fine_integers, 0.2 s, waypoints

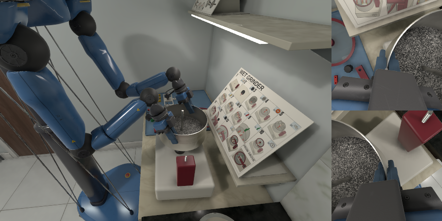R 470 -176 252, 42 -26 -87, -51 -86 0, 9. L 590 26 253, 43 -26 -87, -50 -87 1, 8. Base. Camera 408 -636 758, 4 80 -59, 100 -8 -4
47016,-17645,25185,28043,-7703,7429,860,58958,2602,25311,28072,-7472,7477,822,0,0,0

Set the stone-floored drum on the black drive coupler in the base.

46751,-17246,25782,28056,-7702,7496,0,58653,2975,25794,28040,-7659,7526,28,15,-1385,-6
